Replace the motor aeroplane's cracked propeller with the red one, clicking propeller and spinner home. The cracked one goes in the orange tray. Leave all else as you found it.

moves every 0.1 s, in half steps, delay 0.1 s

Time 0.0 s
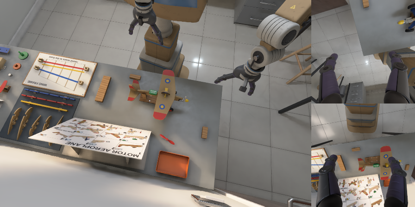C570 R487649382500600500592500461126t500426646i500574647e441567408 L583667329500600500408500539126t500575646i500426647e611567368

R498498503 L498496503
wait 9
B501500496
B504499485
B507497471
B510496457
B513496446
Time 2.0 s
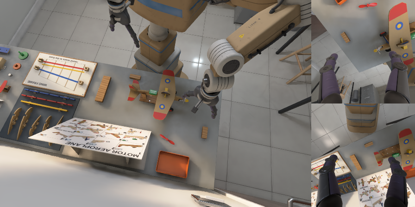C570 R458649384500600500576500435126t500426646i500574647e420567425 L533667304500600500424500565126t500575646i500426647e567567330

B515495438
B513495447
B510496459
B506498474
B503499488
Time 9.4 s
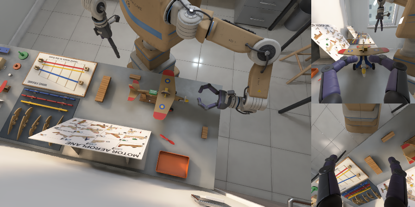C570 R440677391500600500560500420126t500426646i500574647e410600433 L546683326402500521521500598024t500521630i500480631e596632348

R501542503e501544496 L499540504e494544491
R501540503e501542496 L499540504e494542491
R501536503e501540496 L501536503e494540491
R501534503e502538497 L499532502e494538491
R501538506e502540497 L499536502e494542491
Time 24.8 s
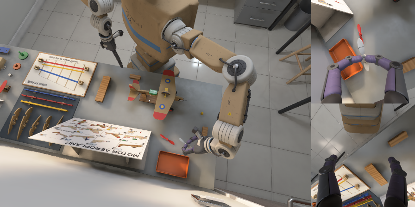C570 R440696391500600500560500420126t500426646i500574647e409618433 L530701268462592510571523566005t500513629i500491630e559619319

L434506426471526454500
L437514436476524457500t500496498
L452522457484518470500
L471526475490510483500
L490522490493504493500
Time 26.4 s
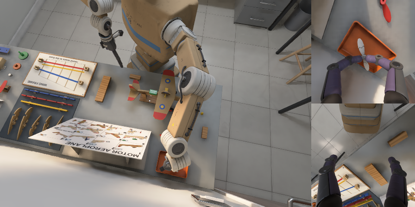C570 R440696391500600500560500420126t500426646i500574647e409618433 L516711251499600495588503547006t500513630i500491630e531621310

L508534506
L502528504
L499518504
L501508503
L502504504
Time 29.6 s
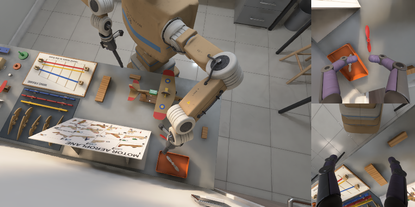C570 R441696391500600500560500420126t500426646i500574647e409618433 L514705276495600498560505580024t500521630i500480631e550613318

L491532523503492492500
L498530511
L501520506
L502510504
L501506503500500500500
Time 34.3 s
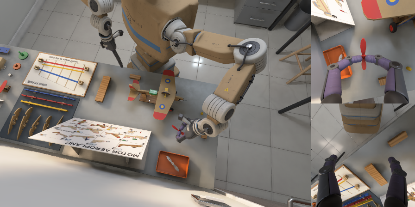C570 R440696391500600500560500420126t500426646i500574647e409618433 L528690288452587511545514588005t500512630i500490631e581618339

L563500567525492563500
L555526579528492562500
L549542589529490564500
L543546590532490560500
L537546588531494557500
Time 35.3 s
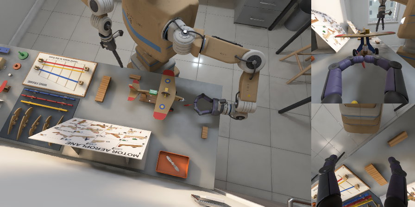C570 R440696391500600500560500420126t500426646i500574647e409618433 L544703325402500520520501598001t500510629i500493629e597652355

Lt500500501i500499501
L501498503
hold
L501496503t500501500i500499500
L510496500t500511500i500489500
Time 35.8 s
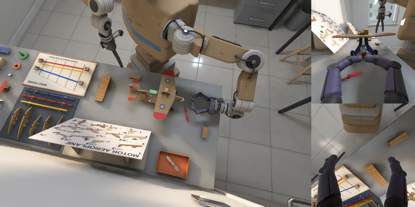C570 R440696391500600500560500420126t500426646i500574647e409618433 L542703326402499520520500598003t500510630i500491631e597652355

L524496497
L528498495488500492500
L523498491469502481500t500502500
L510498490451506469500i500499500
L492498490439510458500
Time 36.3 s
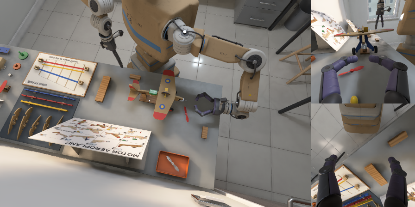C570 R440696391500600500560500420126t500426646i500574647e409618433 L548703324403512520522513597024t500521630i500480631e597644355

L485500490434516455500
L483500489435524453500
L483500489438530453500
L485500490441534452500
L487500491444540450500
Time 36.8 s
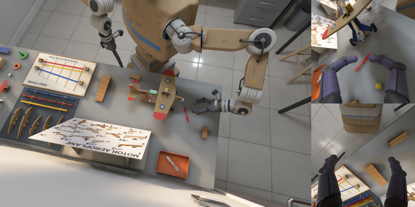C570 R440696391500600501560500420126t500426646i500574647e409618433 L544706320423562517554549568024t500521630i500480631e595624361

L485502490450544449500
L485502490454548450500
L485502490460550449500
L484502492466554448500
L484504492472554449500
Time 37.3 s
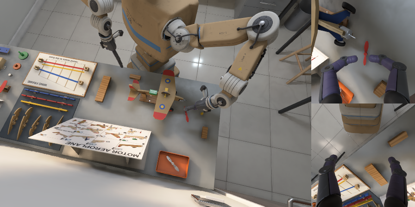C570 R440696391500600500560500420126t500426646i500574647e409618433 L541708317468594508594531514024t500521630i500480631e583608353

L487506494480544458500
L491508496487532469500
L494510498494520481500
L496512502497510491500
L498510503
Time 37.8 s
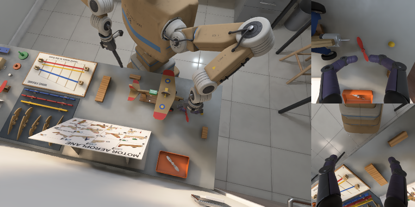C570 R440696391500600500560500420126t500426646i500574647e409618433 L539711315499600500598501480024t500521630i500480631e574605341

L501506503
hold
L501498503500500500500
L501498503
hold
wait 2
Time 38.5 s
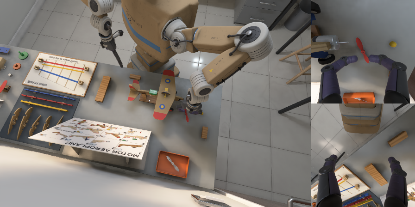C570 R440696391500600500560500420126t500426646i500574647e409618433 L539713315500600500598500479024t500521630i500480631e573606340

hold
L499512502500492500500
L498526499500484500500
L500530500
L501524503
L499516504
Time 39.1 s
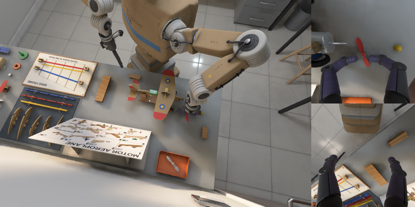C570 R440696391500600500560500420126t500426646i500574647e409618433 L539719315500600500599500486024t500521630i500480631e573611335

L501508503
hold
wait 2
Lt500495500i500505500
hold
Lt500495500i500505500
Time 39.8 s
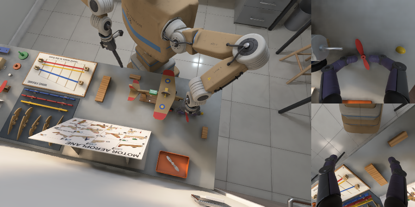C570 R440696391500600500560500420126t500426646i500574647e409618433 L539721315500600500599500486019t500518630i500482631e573612334

Lt500497500i500505500
Lt500497500i500505500
Lt500497500i500505500
Lt500497500
Lt500500499i500503499
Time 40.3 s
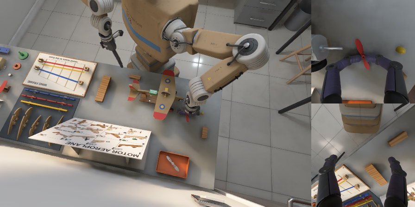C570 R440696391500600500560500420126t500426646i500574647e409618433 L539721315500600500599500486007t500513630i500489631e573612334

Lt500498498i500505497
hold
Lt500497498i500505497
Lt500496498i500506497
Li500507497
Lt500495498i500508496
Lt500494497i500509495
Li500510495
hold
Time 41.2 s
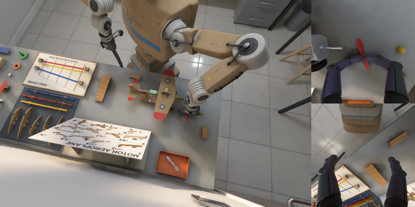C570 R440696391500600500560500420126t500426646i500574647e409618433 L539721315500600500599500486006t500513630i500490631e573612334

Li500509495
L501500503
Lt500495497i500508495
Li500508496
hold
L501498503
L501492503
L503482502499498502500
L512466501502490508500
L521456497505482518500t500495498
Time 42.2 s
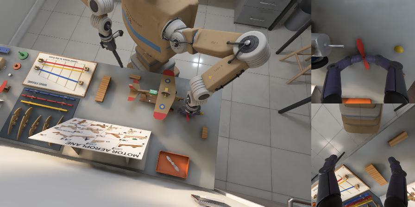C570 R440696391500600500560500420126t500426646i500574647e409618433 L540717314498600500599503490006t500513630i500490631e575609338

L527454499510472531500
L529462503514462541500t500496498i500507496
L528468505518458544500
L523474509524458543500i500506497
L519480511528458544500i500505497
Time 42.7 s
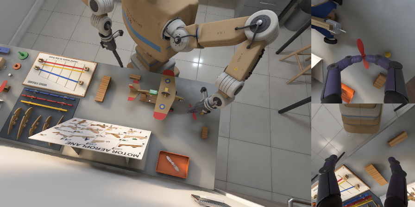C570 R440696391500600500560500420126t500426646i500574647e409618433 L546708315461592508590536526006t500513631i500490631e586610357

L517484511531460543500t500497498
L514488515535464541500
L512490515538466540500
L509490516542468541500
L506492516543472539500i500504498
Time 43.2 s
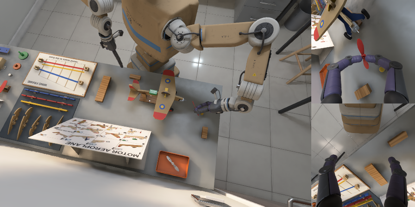C570 R440696391500600500560500420126t500426646i500574647e409618433 L549704318425565515556548568005t500513631i500491630e594623360

L506494516546476539500
L502496518549478538500
L499498519549482538500
L496498519552486538500
L492498519550490537500
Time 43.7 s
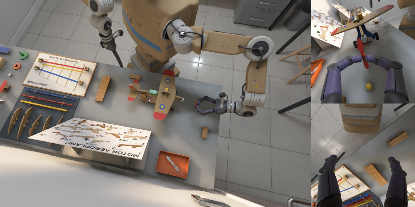C570 R440696391500600500560500420126t500426646i500574647e409618433 L549703323405526519526525593005t500512630i500491631e597640356

L485500519548494533500
L475500519536498525500
L468500515523500516500
L470498511512500508500
L479496510
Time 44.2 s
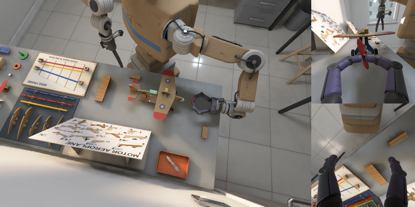C570 R440696391500600500560500420126t500426646i500574647e409618433 L542703326402500520520500598005t500512630i500491631e597652355

L487496505
L492498504
hold
hold
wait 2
Lt500496498i500506497
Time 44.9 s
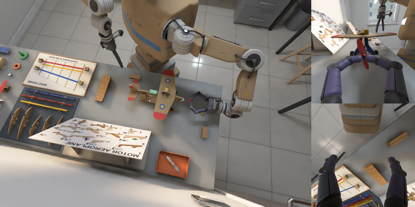C570 R440696391500600500560500420126t500426646i500574647e409618433 L540703327402500520520501598006t500513630i500490631e598653356

hold
hold
L492496504501500496500
L485494504500502490500
L484494506
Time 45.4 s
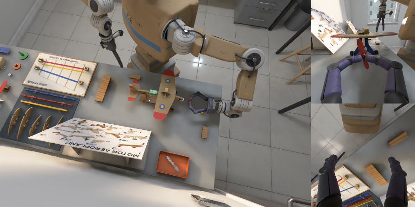C570 R440696391500600500560500420126t500426646i500574647e409618433 L539703327402504521521500598006t500513630i500490631e598653358

L487496505
hold
Lt500497498i500505497
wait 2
L495496504t500493496i500511494
L491496506t500488492i500518488
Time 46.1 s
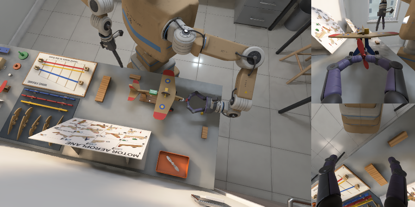C570 R440696391500600500560500420126t500426646i500574647e409618433 L537703327402505521521500598006t500513630i500490631e599654359

L489496505t500484489i500523483
L489496505i500524482
L489498505t500483488
L489498505
L487496505t500484489
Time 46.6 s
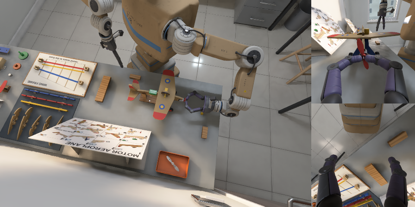C570 R441696391500600500560500420126t500426646i500574647e409618433 L535703328402504521521500598006t500512630i500490631e599655361

L484496506
hold
hold
hold
L492496504t500487492i500520487
L495496504t500489494i500517490
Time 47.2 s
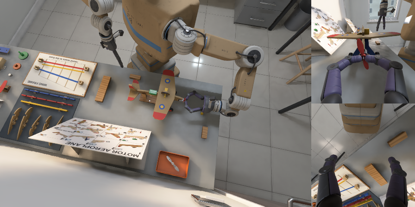C570 R441696391500600500560500420126t500426646i500574647e408618433 L535703328402505521521500598006t500512630i500490631e599656361

L499496502t500491495i500514492
L503496502t500493496i500512494
Li500510494
Lt500494497i500508496
L502498501t500495497i500507496
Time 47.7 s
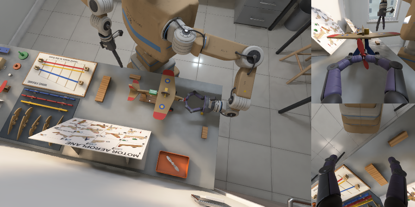C570 R440696391500600500560500420126t500426646i500574647e409618433 L535702328402505521521500598006t500512630i500490631e599655361

Lt500496498i500506497
hold
Lt500497498i500505497
Li500504498
Lt500499499i500501499
Lt500501500i500499500
Lt500503500i500497500
Lt500506500i500494500
Lt500508500i500490500
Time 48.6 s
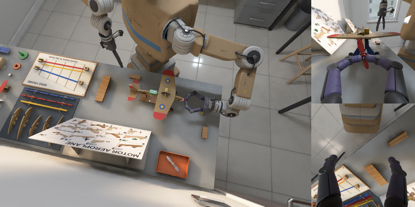C570 R440696391500600500560500420126t500426646i500574647e409618433 L535703328402504521521500598009t500514631i500489631e599655360

Lt500505500
hold
Lt500500499i500498499
hold
hold
hold
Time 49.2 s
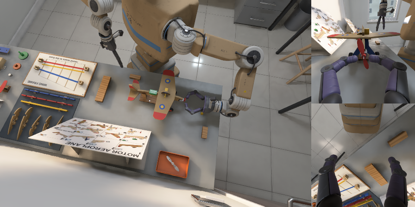C570 R440696391500600500560500420126t500426646i500574647e409618433 L535703328402505521521500598024t500520630i500480630e599655360

hold
L512496501
L526496498
L541496494498500499500
L553496490497500493500
L552492487491500477500
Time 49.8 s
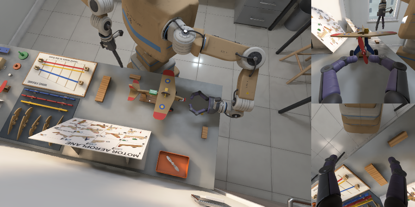C570 R440696391500600500560500420126t500426646i500574647e409618433 L544702326402507521521500598024t500520630i500480630e597649355

L546486485485502461500
L535484485480502448500
L522484486478504439500
L516488487479504438500
L516492487479504435500e485428529
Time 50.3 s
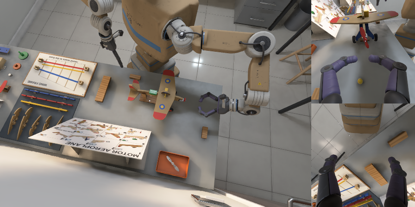C570 R440696391500600500560500420126t500426646i500574647e409618433 L553701321419555518525506597024t500520630i500480630e596629360

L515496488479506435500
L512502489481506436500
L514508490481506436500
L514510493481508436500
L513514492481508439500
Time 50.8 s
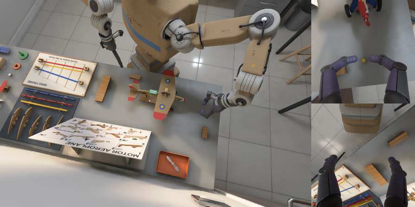C570 R440696391500600500560500420126t500426646i500574647e409618433 L558704317467594508535505593024t500520630i500480630e590613364

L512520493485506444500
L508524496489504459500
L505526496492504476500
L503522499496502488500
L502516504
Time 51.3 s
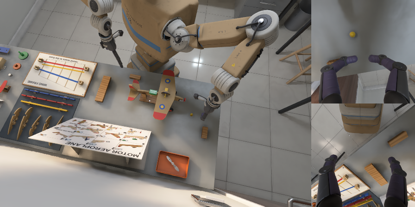C570 R440696391500600500560500420126t500426646i500574647e409618433 L560711315500600500540500592024t500520630i500480630e586611354

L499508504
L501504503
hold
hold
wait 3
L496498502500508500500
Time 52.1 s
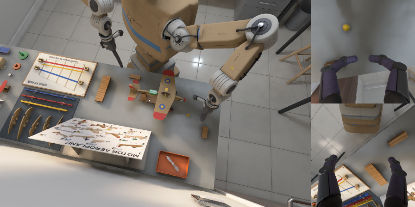C570 R440696391500600500560500420126t500426646i500574647e409618433 L561713315500600500540500592024t500520630i500480630e586611353

L489498502500520500500
L480498501500536500500
L476496500500550500500
L472496498500560500500
L470496499499564502500
